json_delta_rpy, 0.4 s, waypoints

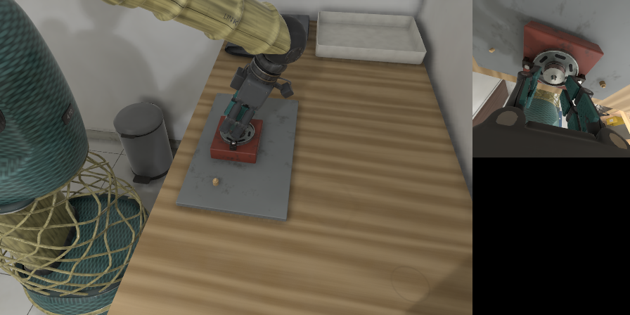R 640 -66 87, -42 6 -90, -14 -99 0, 47. Camera 678 -658 601, -4 68 -74, 100 3 -3

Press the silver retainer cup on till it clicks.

{"arm": {"position": {"x": 4.3, "y": -0.8, "z": 1.1}, "rotation": {"roll": -1.9, "pitch": -13.9, "yaw": 0.3}}}
